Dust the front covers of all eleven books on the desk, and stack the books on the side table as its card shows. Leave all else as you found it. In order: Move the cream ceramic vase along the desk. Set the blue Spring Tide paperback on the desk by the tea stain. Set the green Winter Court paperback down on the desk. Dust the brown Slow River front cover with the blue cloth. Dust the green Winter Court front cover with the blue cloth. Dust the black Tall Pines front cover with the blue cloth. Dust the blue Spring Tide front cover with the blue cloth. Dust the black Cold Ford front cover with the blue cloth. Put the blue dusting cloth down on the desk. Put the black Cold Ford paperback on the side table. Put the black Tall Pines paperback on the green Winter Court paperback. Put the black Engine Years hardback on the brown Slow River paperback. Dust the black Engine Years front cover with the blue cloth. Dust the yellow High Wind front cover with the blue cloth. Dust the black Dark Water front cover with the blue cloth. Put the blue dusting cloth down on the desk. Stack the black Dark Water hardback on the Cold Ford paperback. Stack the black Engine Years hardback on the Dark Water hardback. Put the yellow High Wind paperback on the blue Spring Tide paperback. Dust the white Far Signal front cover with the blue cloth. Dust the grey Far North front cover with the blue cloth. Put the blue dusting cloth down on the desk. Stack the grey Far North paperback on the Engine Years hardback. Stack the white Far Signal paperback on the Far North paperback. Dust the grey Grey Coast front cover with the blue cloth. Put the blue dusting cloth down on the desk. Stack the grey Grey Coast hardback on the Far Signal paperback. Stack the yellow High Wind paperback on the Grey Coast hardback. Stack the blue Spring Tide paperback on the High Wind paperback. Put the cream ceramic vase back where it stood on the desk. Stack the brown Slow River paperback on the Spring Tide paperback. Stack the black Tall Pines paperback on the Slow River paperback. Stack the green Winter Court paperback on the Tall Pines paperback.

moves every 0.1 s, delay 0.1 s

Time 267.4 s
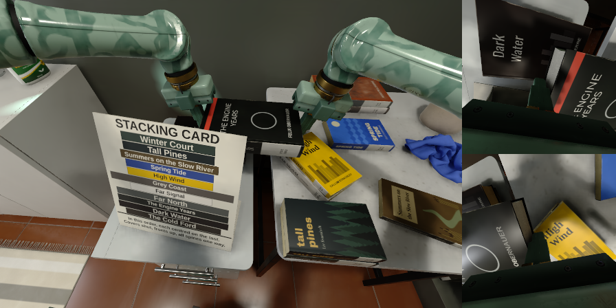C552 R545590339482598502597518486000e603539280 L482591346519598498597481488000e414521307 E509552

R447512524501497503500 L466512516500499498500
R447512524501497503500 L467513516500498498500
R448512522501498503500 L468513516
R453512519502498503500 L474513514500499498500
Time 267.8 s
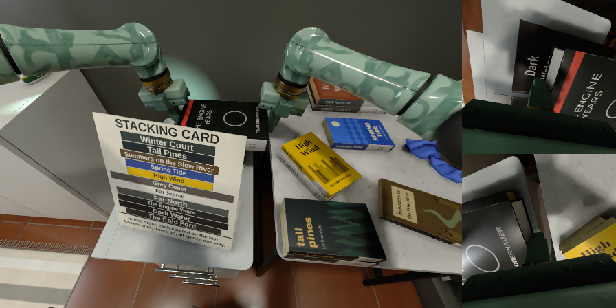C552 R528597349482598501598518490000e583543290 L464598355519598498598481491000e405527304 E509552

R461513514 L482514510e497509499
R472513508 L494513505500500498500
R481511503 L503511501
R487505500 L508505498
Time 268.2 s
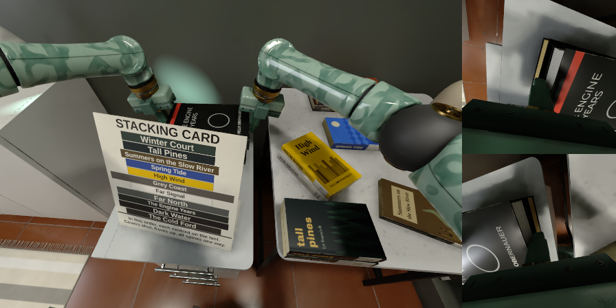C552 R518605355482598501598518491000e566547293 L454605359519598498598481492000e403532303 E509552

hold
hold
hold
hold
R489497498 L511497498
